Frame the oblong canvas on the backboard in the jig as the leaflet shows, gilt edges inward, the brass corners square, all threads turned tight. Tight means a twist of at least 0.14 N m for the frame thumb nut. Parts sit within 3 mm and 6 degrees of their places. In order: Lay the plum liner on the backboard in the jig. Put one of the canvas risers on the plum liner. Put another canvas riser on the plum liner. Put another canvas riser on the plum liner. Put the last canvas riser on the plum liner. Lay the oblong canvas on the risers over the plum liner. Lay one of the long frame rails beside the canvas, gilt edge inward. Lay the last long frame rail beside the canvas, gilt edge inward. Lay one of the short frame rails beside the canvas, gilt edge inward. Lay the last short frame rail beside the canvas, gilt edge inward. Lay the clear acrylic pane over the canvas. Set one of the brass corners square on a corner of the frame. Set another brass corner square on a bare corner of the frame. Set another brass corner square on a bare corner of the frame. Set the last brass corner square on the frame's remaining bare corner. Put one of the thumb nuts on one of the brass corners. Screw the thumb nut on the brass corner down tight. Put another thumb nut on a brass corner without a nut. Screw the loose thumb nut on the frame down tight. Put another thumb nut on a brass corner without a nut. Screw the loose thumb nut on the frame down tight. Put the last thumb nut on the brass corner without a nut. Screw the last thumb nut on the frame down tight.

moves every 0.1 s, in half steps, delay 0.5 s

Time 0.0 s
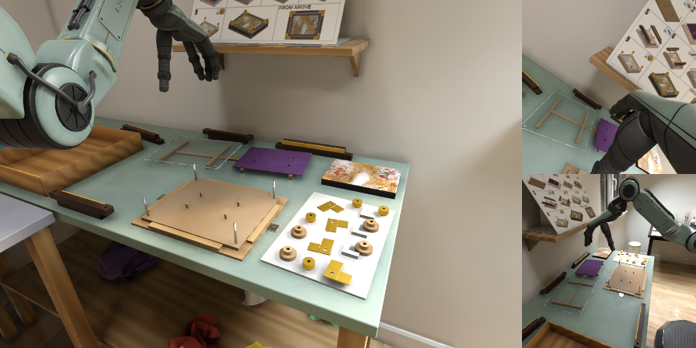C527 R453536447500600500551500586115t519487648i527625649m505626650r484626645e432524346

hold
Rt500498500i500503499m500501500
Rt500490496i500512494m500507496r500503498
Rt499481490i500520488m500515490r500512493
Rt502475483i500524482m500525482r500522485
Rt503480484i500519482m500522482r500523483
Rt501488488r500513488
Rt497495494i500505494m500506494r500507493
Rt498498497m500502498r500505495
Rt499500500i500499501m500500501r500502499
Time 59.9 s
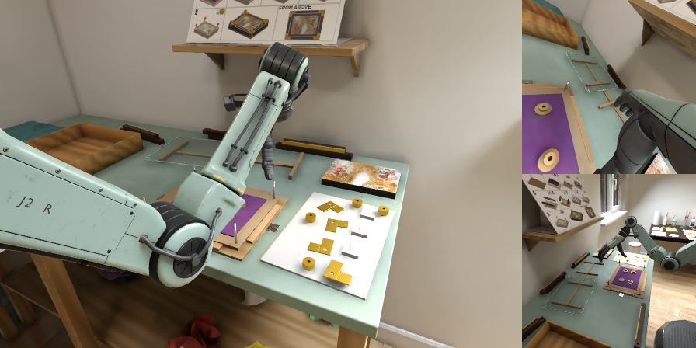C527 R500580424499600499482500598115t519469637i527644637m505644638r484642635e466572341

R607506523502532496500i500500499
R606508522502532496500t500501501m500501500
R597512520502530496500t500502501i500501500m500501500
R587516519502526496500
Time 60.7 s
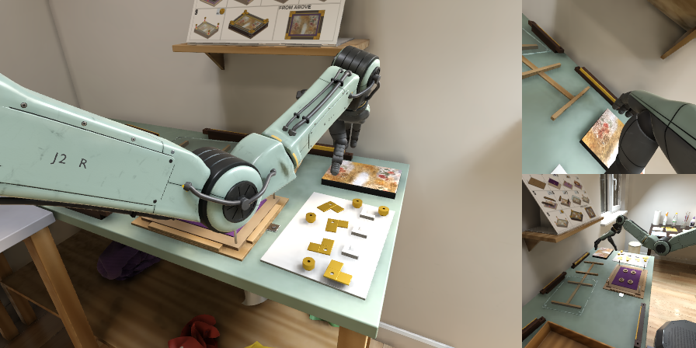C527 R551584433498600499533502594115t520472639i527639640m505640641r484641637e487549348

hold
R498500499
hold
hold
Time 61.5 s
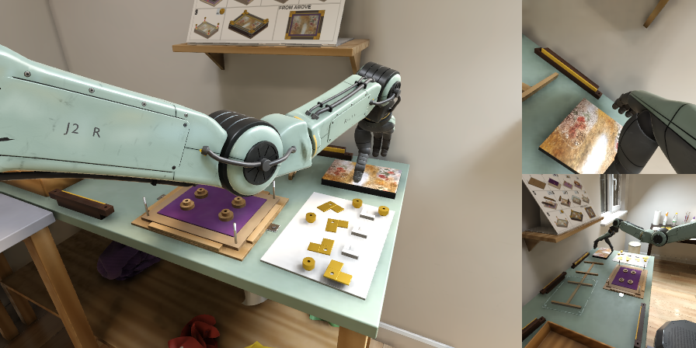C527 R563591436500600500545501589115t520473639i527639640m505640641r484641637e491543350

R500526500
R500514500
hold
hold
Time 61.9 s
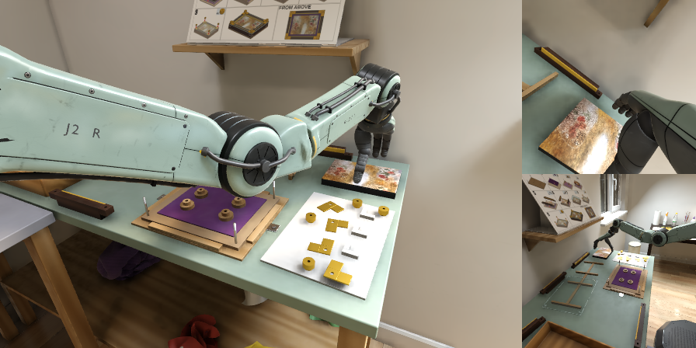C527 R563593436500600500545501589115t520473639i527639640m505640641r484641637e491543350

Rt500501501i500498501m500498501r500497502
Rt500505503i500494504m500494504r500494504
Rt500508505i500491506m500491506r500491506
Rt500510506i500490506m500489506r500490506
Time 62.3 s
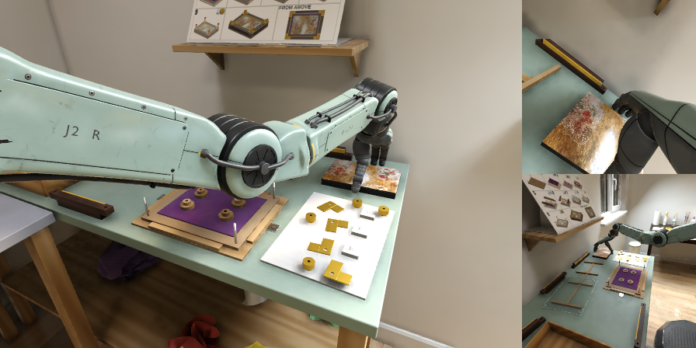C527 R563599436500600500545501589115t520473639i527639640m505640641r484641637e490543350

Rt500508505i500489506m500489505r500489504
Ri500499501m500494503r500494502
R498504499500500500500t500493495i500500499m500495501r500501500
Rm500494501
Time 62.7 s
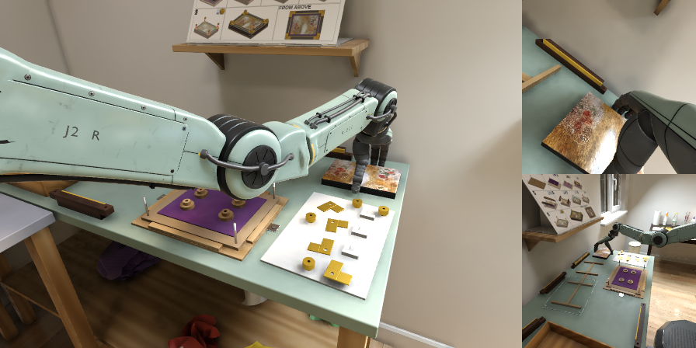C527 R563599436500600500545501589115t520476641i527636643m505636644r484636640e490543350

hold
Rt500497498i500501500m500501500r500499500
Rt500502501i500499501m500499500
R501504498
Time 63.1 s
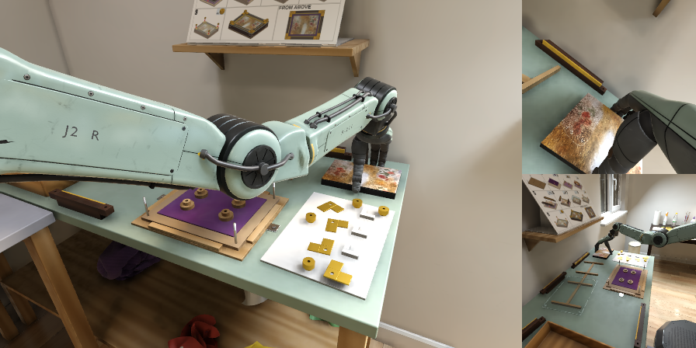C527 R563598436500600500545500589115t520480644i527630647m505628649r484627645e490544350

hold
Rt500501500i500499500
Rt500501500i500499500
Ri500499500m500498501
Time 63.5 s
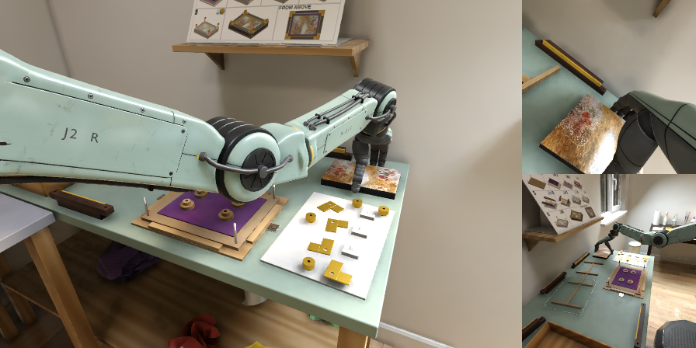C527 R563598436500600501545499589115t520474640i527630646m505627649r484628644e490544349

hold
Rt500501501i500499501
Ri500499501
Ri500498501m500497501
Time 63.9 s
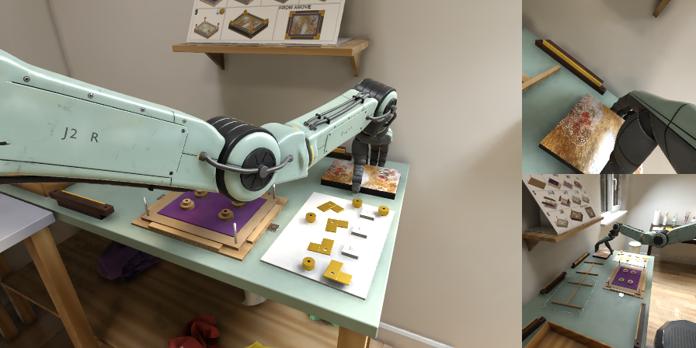C527 R563599436500600501545499589115t519478641i527628647m505627649r484628644e490544349

R498500499t500501501
R496478498i500498501
R493452496t500502501i500498501m500497501
R477436493t500503501i500498501
R458438486i500498501m500498500
R447448480
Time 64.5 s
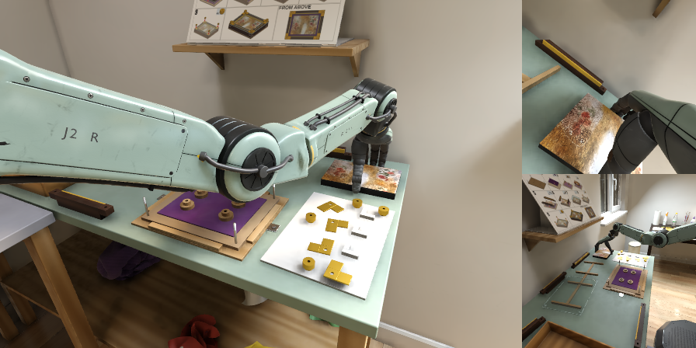C527 R563598436500600501545499589115t519479642i527628648m505627649r484628644e490544349

R437460478
R428472475i500498501m500498500
R416480471t500502501
R404486468
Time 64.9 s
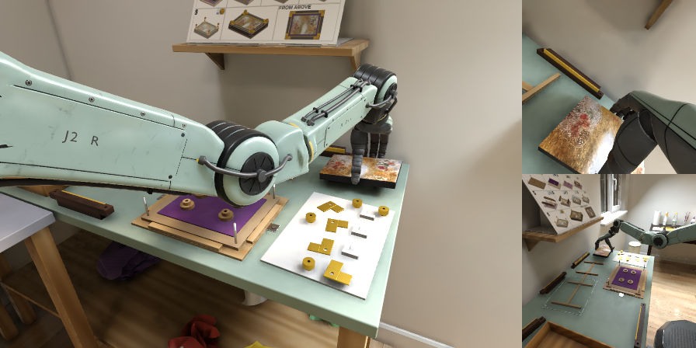C527 R561590435500600500545500589115t519479643i527627648m505625650r484628644e488547349

R401490466
R402490464
R401490466
R401490466t500503501i499498500m500497500
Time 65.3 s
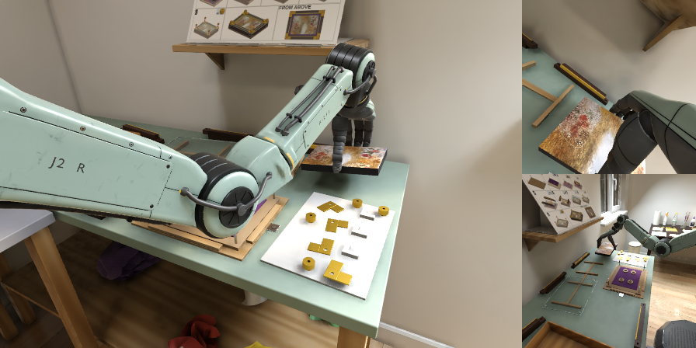C527 R545580430501600501546499589115t519480643i528626649m505624650r484628644e478561345

R399490465
R399490465
R401490466
R401490466
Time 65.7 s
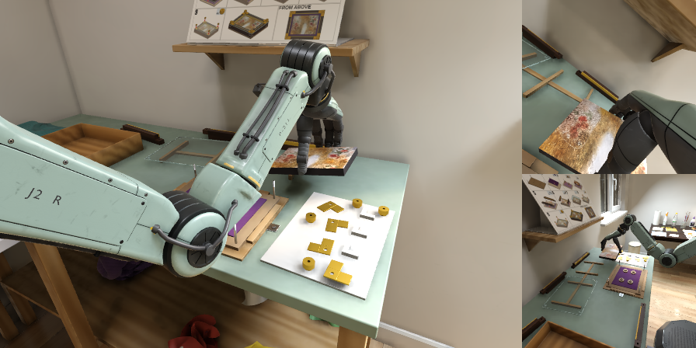C527 R523577422501600501546499589115t519480644i528625649m505624650r484628644e466572340

R401496466500498500500
R399504465503498499500
R409524468
R422548472496500504500
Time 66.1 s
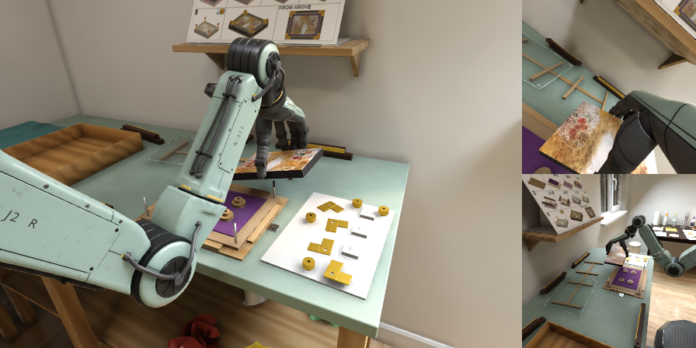C527 R504575415501600501546499589115t520480644i527622650m505622650r484628644e458579336

R448560483
R477558493496498503500
R493536496t499504501i501503499
R498512499
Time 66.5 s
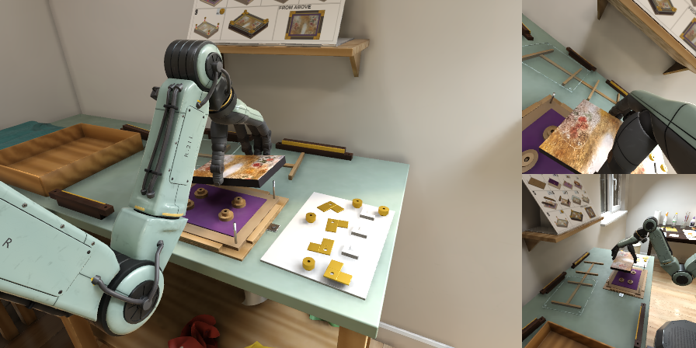C527 R479575407502600503545496589115t519480644i527621650m505621650r484628644e442587327

hold
hold
hold
hold
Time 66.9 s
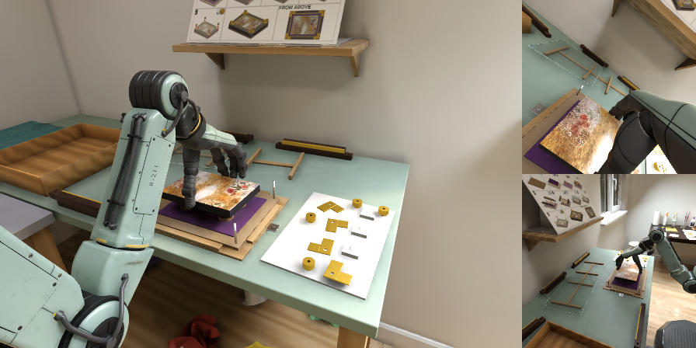C527 R470587404500600500545500589115t519481644i527621650m505621650r484628644e436591319

hold
R500498500
R501496503503500499500
R500494504504500497500
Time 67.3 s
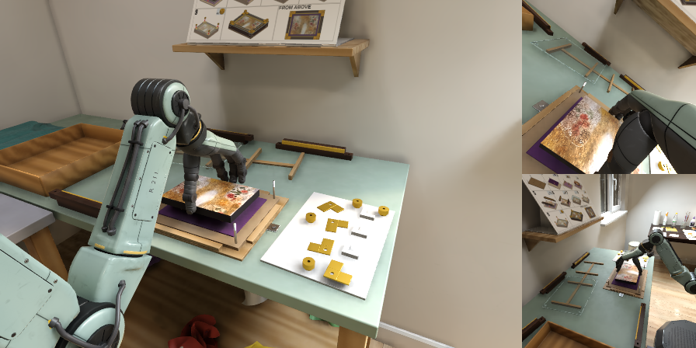C527 R470588404500600500545500589115t519482644i527622650m505621650r484628644e436591319

R499492502504500497500
R499496502504498497500
R499504502
R500508500t501501500
R500508500
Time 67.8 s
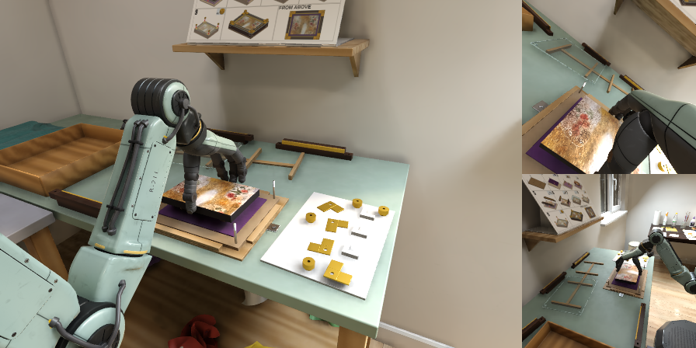C527 R470587404501600501545499589115t519482644i527622650m505621650r484628644e436591319

R500508500
Rt500503502i500501500m500499501
hold
Rt500503501m500498500
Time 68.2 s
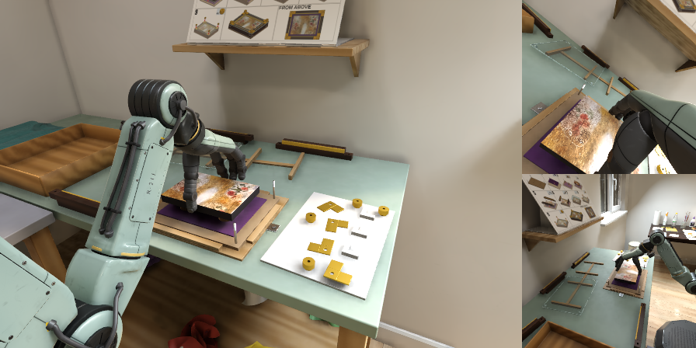C527 R470588405502600503544496590115t519482644i527622650m505621650r484628644e435592317

hold
Ri500498501
Rt499502501
hold
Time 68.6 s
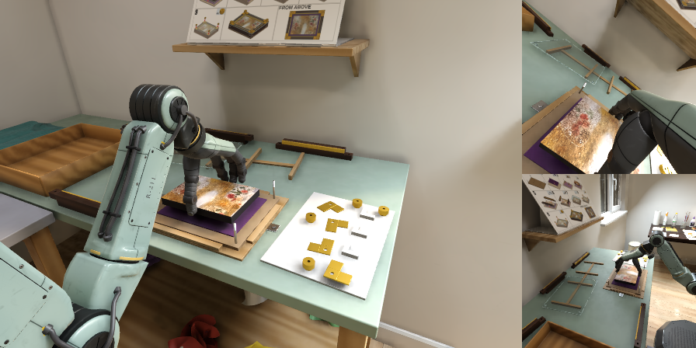C527 R470589405502600503544496590115t520481644i527622650m505621650r484628644e435592317

R500502500t500502500m500499500
R500504500t500501500i500501500m500501500
R500506500t500500499i500502499r500501500
R500506500t500499499i500502499m500501500r500501499
